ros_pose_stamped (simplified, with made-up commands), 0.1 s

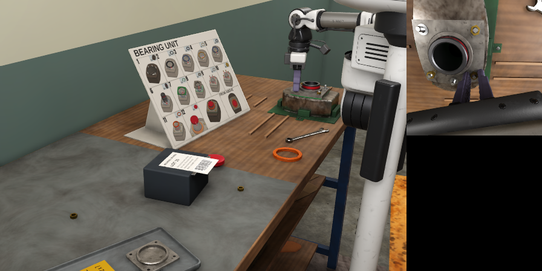R 701 -314 942, -1 0 -100, -60 80 0, 16. Base. Camera -245 845 1360, 72 -58 -38, -63 -78 0
pose: {position: {x: 0.7006, y: -0.3144, z: 0.9416}, orientation: {x: 0.317, y: -0.948, z: -0.001, w: 0.003}}
gripper: {position: 0.0156}
base: {forward: 0.0000, left: 0.0000, turn_left: 0.000}

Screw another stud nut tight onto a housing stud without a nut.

pose: {position: {x: 0.7006, y: -0.3144, z: 0.9456}, orientation: {x: 0.317, y: -0.948, z: -0.001, w: 0.003}}
gripper: {position: 0.0186}
base: {forward: -0.0001, left: -0.0002, turn_left: 0.000}
